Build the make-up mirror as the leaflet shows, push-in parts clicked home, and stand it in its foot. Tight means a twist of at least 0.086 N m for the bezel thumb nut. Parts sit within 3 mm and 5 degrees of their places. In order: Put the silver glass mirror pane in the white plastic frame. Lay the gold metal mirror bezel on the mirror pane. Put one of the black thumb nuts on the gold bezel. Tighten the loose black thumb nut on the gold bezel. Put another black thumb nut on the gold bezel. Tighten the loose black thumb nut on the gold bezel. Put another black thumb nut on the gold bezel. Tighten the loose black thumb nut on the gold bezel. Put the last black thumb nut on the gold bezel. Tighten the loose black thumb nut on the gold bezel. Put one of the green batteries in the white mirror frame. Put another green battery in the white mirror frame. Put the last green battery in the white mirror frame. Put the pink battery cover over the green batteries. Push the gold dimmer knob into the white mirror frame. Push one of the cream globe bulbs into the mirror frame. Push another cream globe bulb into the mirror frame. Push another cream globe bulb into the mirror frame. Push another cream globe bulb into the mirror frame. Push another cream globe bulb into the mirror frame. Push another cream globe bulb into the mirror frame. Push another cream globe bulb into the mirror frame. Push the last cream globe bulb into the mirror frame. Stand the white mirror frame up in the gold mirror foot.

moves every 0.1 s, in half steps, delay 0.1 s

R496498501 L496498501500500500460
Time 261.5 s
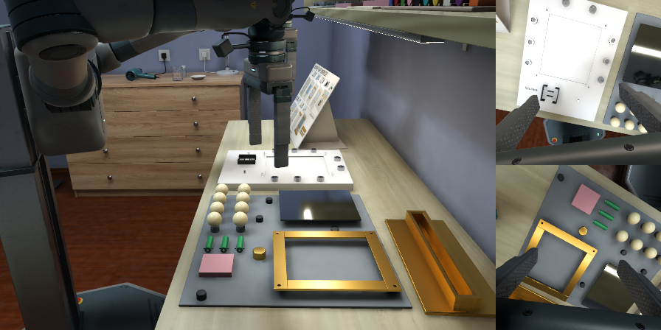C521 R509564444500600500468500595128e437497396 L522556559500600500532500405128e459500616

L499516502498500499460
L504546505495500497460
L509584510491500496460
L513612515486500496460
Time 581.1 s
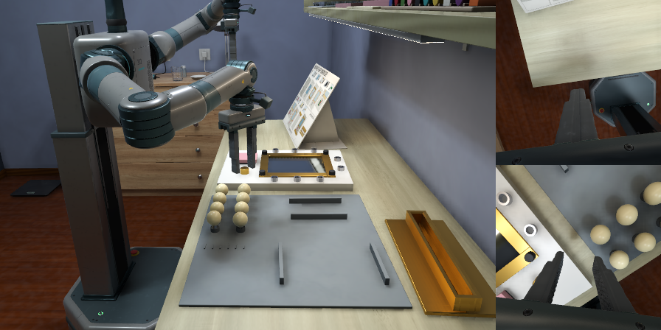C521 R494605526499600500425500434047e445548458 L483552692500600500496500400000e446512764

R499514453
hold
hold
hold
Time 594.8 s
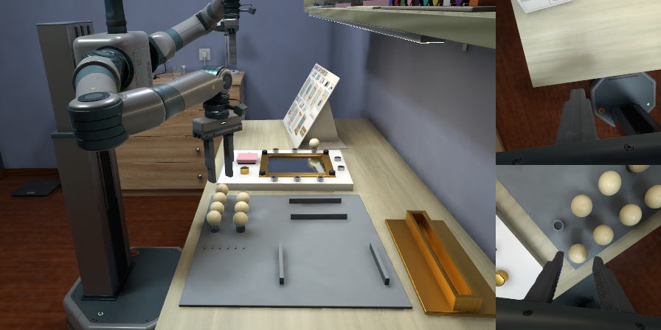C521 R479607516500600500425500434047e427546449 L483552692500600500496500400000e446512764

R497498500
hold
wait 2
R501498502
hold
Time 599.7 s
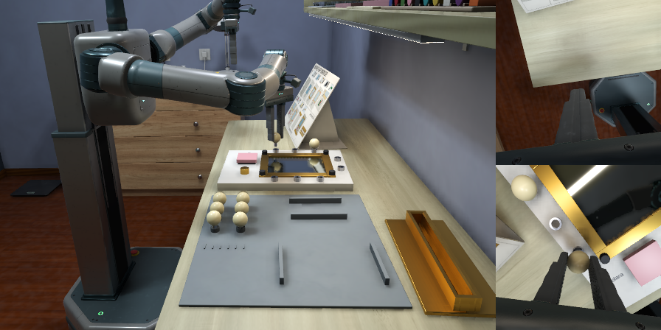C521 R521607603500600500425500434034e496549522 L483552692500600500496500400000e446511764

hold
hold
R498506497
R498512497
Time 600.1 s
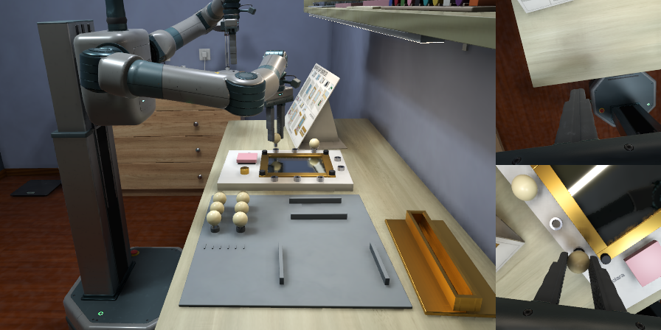C521 R521607603500600500425500434034e496549522 L483552693500600500496500400000e446511764

R498516497
R497516500
R497518500
R497518500
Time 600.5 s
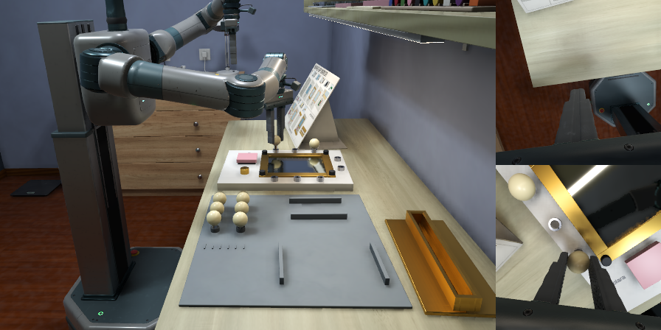C521 R521609603500600500425500434034e496551522 L483552692500600500496500400000e446511764

hold
hold
R499500498
hold
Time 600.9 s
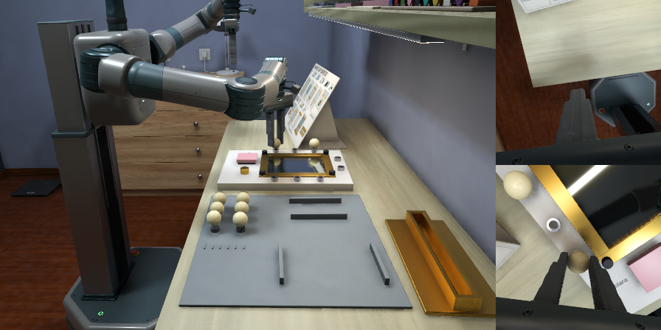C521 R521612603500600500425500434034e496552522 L483552692500600500496500400000e446511764

hold
R499502498
R499508498
R499514498
R499518498
R499524498
R499530498
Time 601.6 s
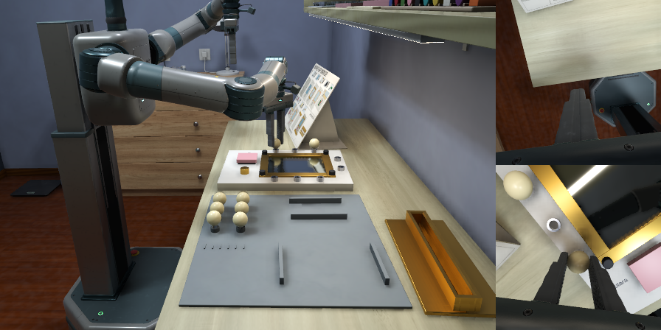C521 R521612603500600500425500434034e495553522 L482552692500600500496500400000e446511764

R499532498
hold
hold
hold
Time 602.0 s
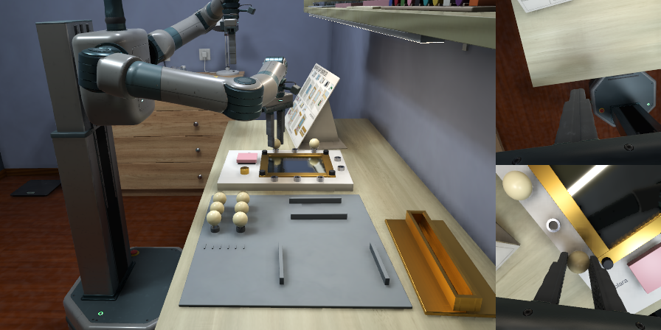C521 R521612603500600500425500434034e495553522 L482552692500600500496500400000e446511764

R499504498
R497506500
hold
R497506500500500500513
hold
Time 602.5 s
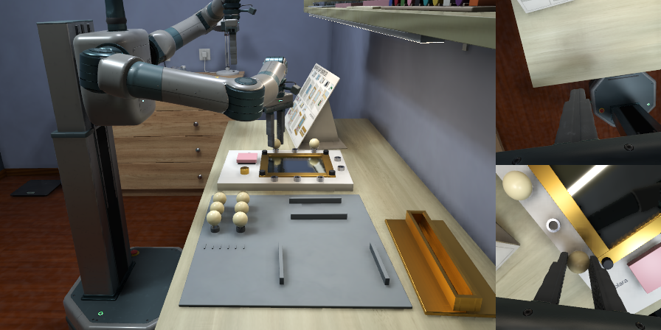C521 R521612603500600500425500434034e495553522 L483552692500600500496500400000e446511764

hold
hold
hold
hold
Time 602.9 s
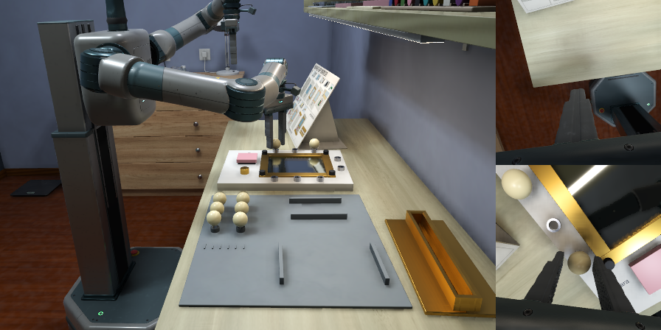C521 R521613603500600500425500434047e495553522 L483552693500600500496500400000e446511764

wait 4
R498500497
hold
hold
R496468495
R494440489
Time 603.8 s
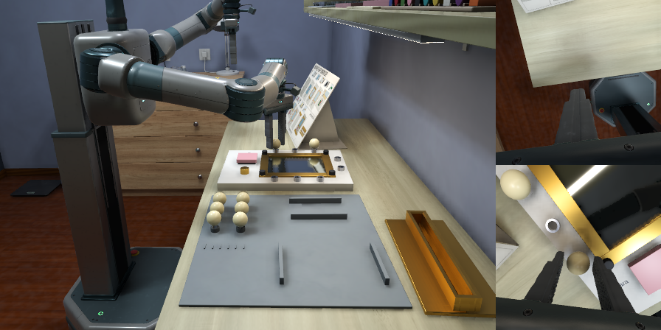C521 R521613603500600500425500434047e495553522 L483552692500600500496500400000e446511764

R488422461
R478430429
R469452393
R464474374
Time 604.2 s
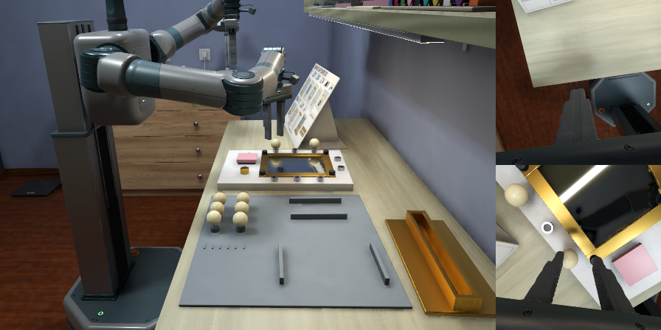C521 R519602596500600500425500434047e495548517 L483552693500600500496500400000e446511764

R462490363
R460498362
R460500362
R459500363e418494382
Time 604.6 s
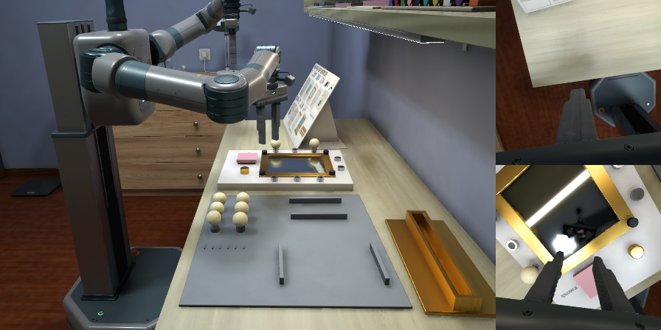C521 R513600574501600500425501434047e486547498 L483552692500600500496500400000e446511764

R460498362
R460500362
R462500363
R460500365
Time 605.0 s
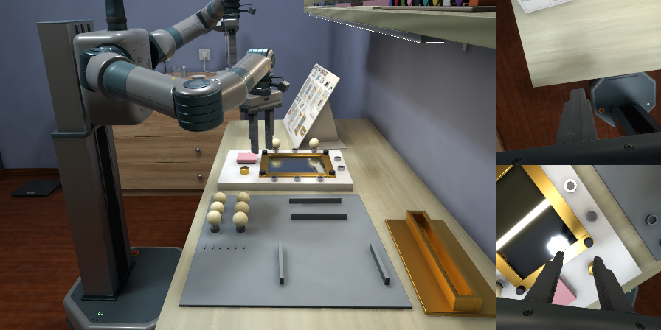C521 R507600552501600500425501434047e472546478 L483552692500600500496500400000e445511764

R460498365
R460498362
R460498362
R460500362
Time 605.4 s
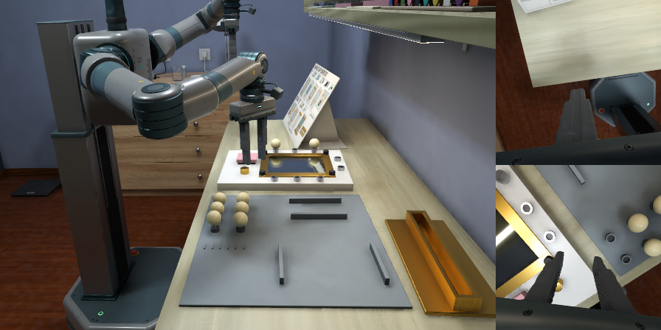C521 R501600529500600500425501434047e454545463 L483552692500600500496500400000e446511764

R460504365
R463510372
R472526401
R480540435
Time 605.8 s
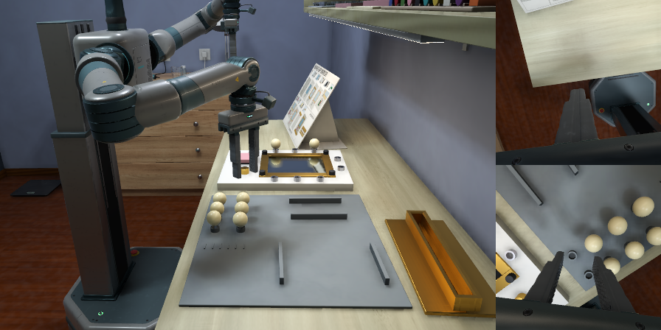C521 R495602507500600500425500434047e434543452 L483552692500600500496500400000e446511764

R489536468
hold
R498506497
hold
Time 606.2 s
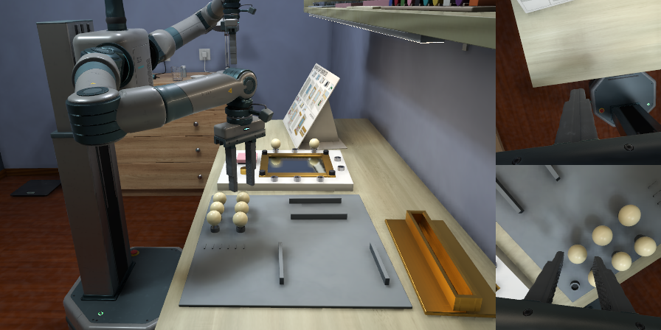C521 R494607501500600500425500434047e426544449 L483552692500600500496500400000e446511764

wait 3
R500498503
hold
R500498503
hold
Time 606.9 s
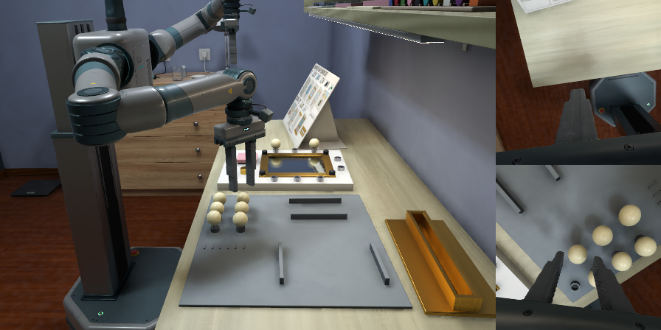C521 R494607502500600500425500434047e426544449 L483552692500600500496500400000e446511764

hold
R498518501500500500497
R500538503
R500554503e504510502
R500552503
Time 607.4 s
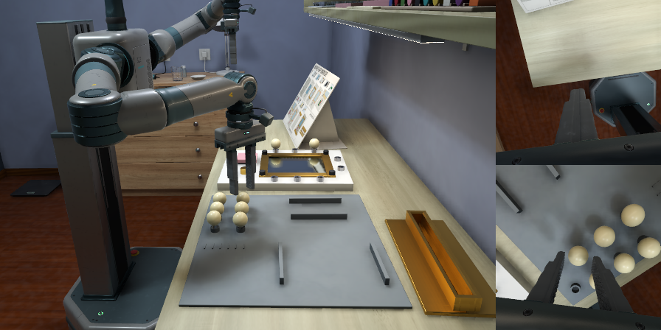C521 R494611502500600500425500434044e427545450 L483552692500600500496500400000e446511764

R498536501
R498518501
hold
hold
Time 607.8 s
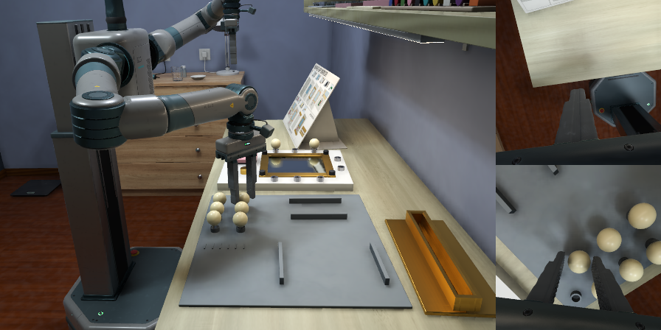C521 R494617502500600500425500434044e427546450 L483552692500600500496500400000e446511764

hold
R497498500500500500481
hold
hold
hold
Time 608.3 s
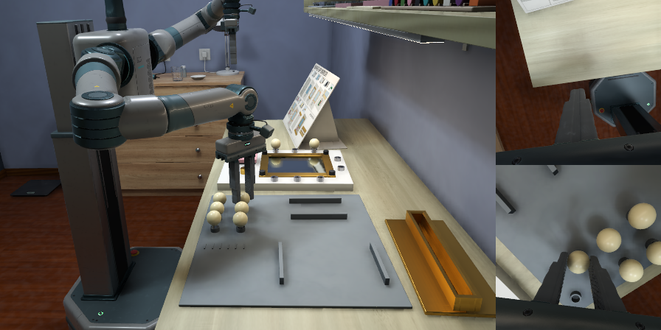C521 R494617502500600500425500434034e427546450 L483552692500600500496500400000e446511764

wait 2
R498466501
R500432503
R502396509
R507382522
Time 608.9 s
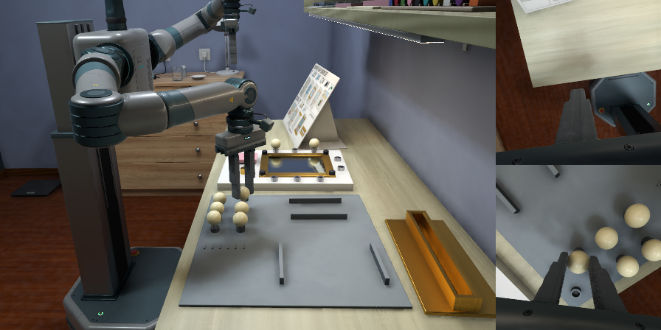C521 R494611502500600500425500434034e427545450 L483552692500600500496500400000e446511764

R524402557
R539436591
R552470618e622504555
R556488630e628506566
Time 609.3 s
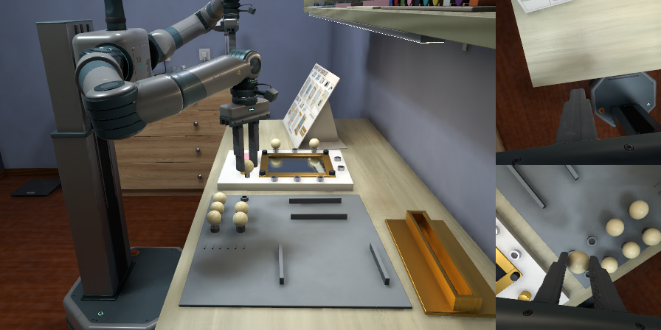C521 R498596512500600500425500434034e435542453 L482552692500600500496500400000e446511764

R557494635e627506575
R556498636e623508582
R557496635e620508592
R558498636e615506599
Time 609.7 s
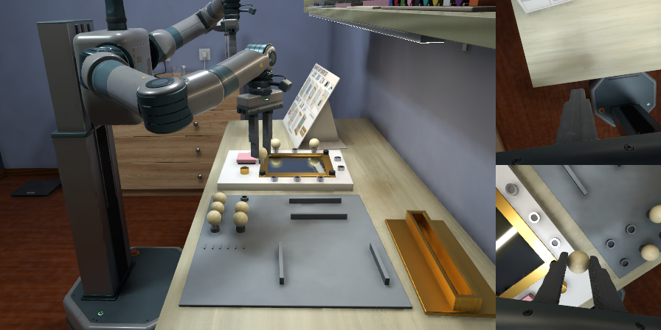C521 R508595533499600500425499434034e456543464 L483552692500600500496500400000e446511764

R558498636e607502602
R558498636e602504611
R557498635e594502614
R557498635
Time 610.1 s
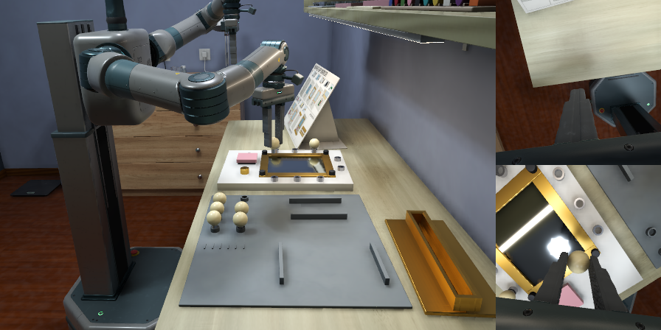C521 R518595556499600500425499434034e475543481 L483552692500600500496500400000e446511764

R556498633
R559496634
R559498634
R558502632
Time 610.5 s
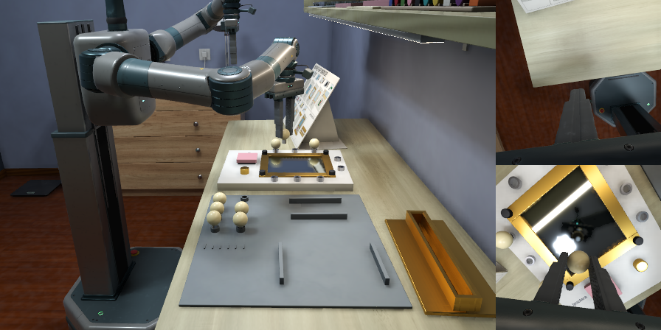C521 R528595578499600500425499434034e488543501 L483552692500600500496500400000e446511764

R554518624
R547536612
R532558576
R519566541e508532544
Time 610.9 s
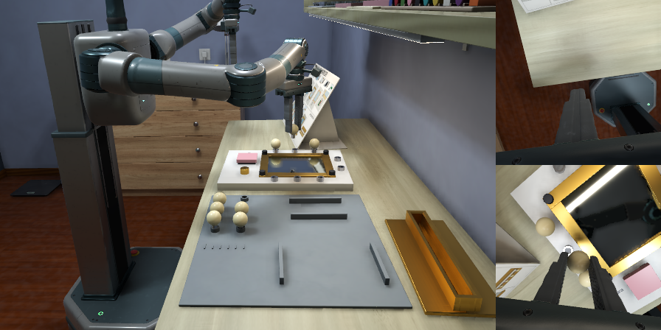C521 R536599599499600499425499434034e497543523 L483552693500600500496500400000e446511764

R504552512
R500528500
hold
hold
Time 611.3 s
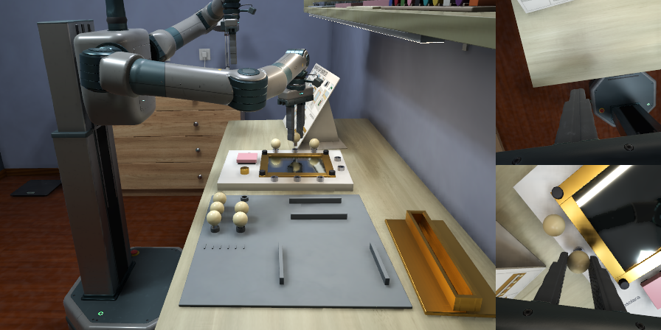C521 R538607602500600500425500434034e498548527 L483552692500600500496500400000e446511764

hold
hold
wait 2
R496496495
hold
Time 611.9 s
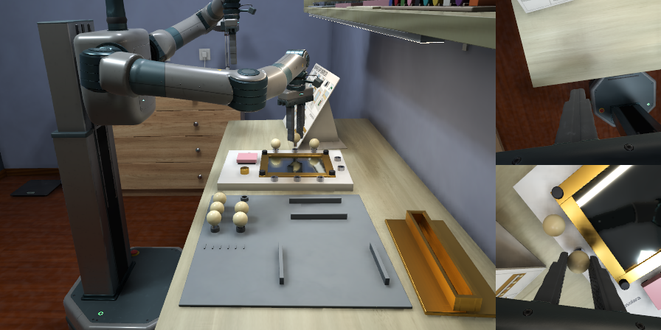C521 R538607602500600500425500434034e498548527 L483552692500600500496500400000e446511764

hold
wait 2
R498506497
R498512497
R498518497
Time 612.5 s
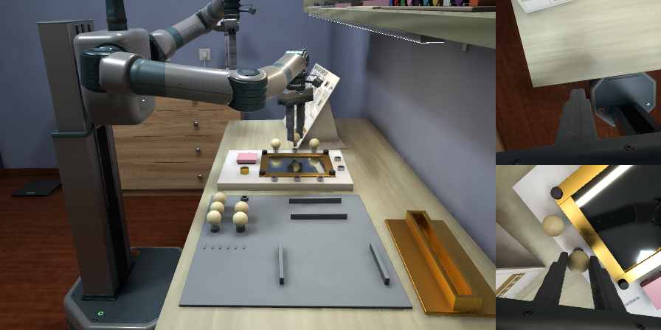C521 R538607602500600500425500434034e497548527 L483552692500600500496500400000e446511764

R499516498
R499516498
R499516498
R498514497
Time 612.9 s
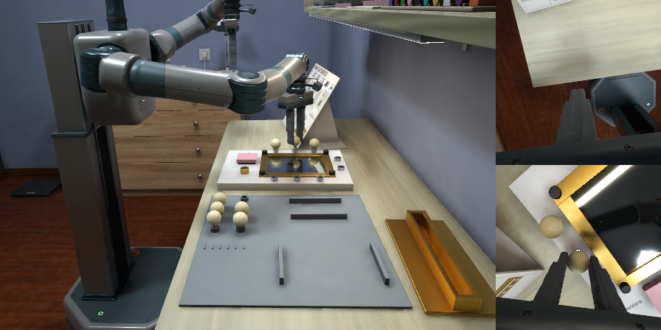C521 R538610602500600500425500434034e497550527 L483552692500600500496500400000e446511764

hold
hold
hold
hold
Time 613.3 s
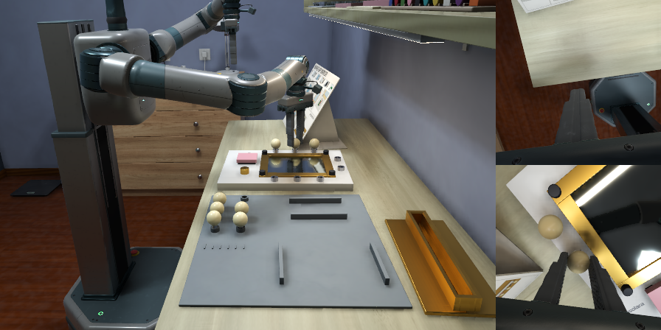C521 R538612602500600500425500434034e497551527 L483552692500600500496500400000e446511764

R498500497
R498506497
R498512497
R498516497
R498522497
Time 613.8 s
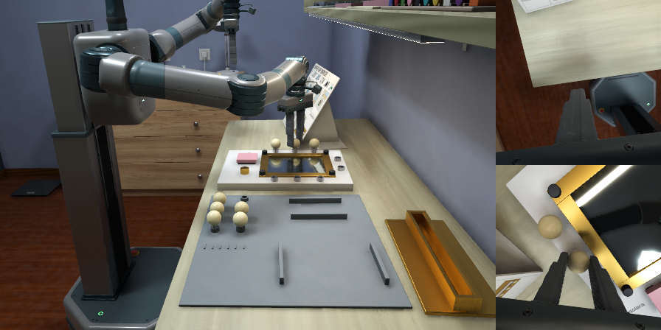C521 R538612602500600500425500434034e497551527 L482552692500600500496500400000e446511764

R498528497
R498530497
R499528496500500500500
hold
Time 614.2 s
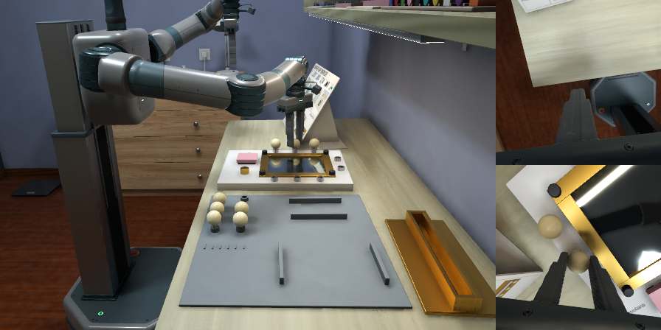C521 R538612602500600500425501434034e497551527 L482552692500600500496500400000e446511764

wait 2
R500504497
R499508496
hold
R499508496500500500513
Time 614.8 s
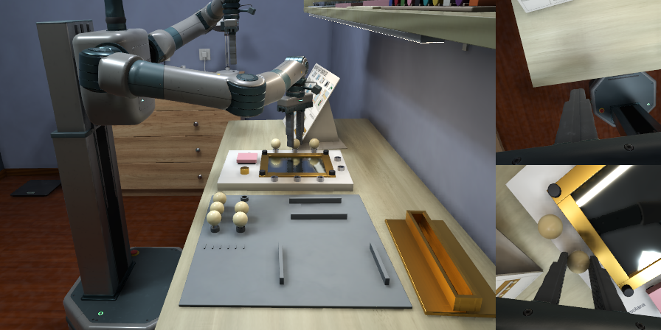C521 R538612602500600500425500434034e497551527 L483552692500600500496500400000e446511764

hold
hold
hold
hold
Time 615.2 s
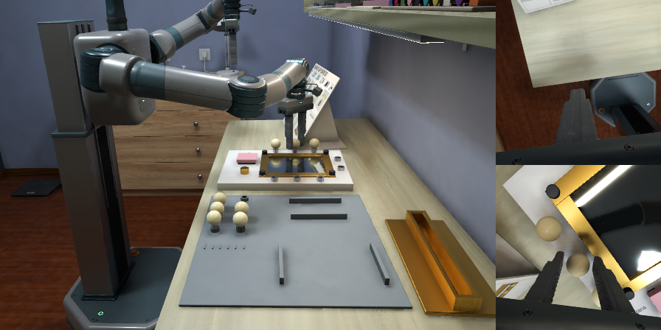C521 R538614601500600500425500434047e497552527 L483552692500600500496500400000e446511764

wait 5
R497498500
hold
hold
R497468500
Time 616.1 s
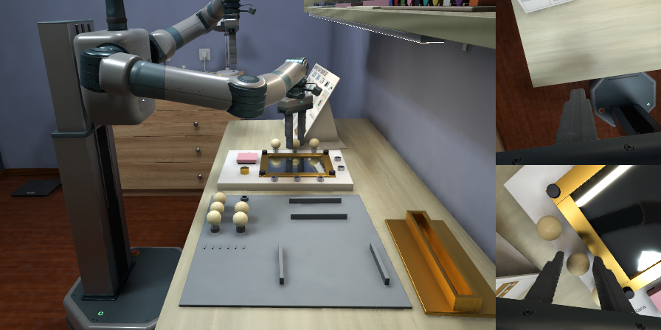C521 R538613602500600500425500434047e497552527 L483552692500600500496500400000e446511764

R494440492
R479420469500506500500
R460426437500514500500
R443450408500522500500
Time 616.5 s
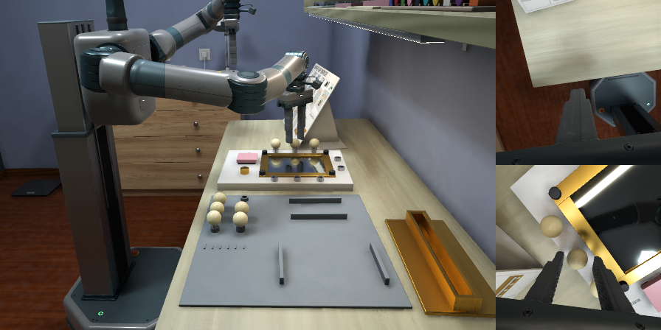C521 R537606601500600500424500435047e497548525 L483552693500600500496500400000e446511764

R433474388500526500500
R426492380500528500500
R423498375500528503500e441506379
R421500376500528503500e434502380
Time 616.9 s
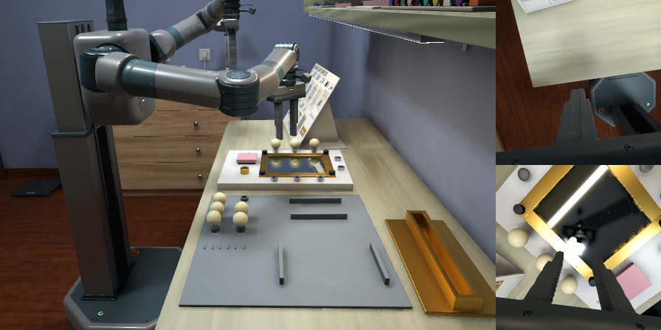C521 R528600584501600500416501445047e491547508 L483552692500600500496500400000e446511764

R421500376500528503500
R421502376500528503500
R422500374500528503500
R422500374500528503500
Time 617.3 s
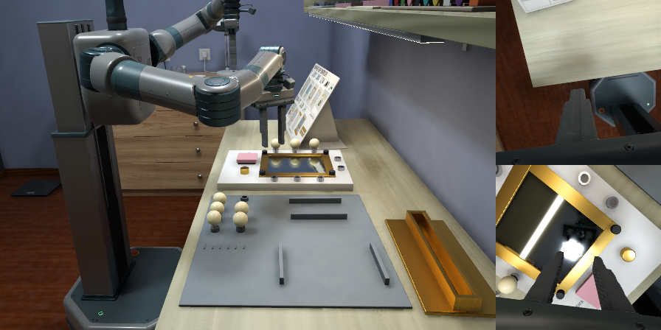C521 R516600564501600500409501459047e480547488 L483552692500600500496500400000e445511764

R423500375500528500500
R422500378500528500500
R422500378498528501500
R422500378500528503500
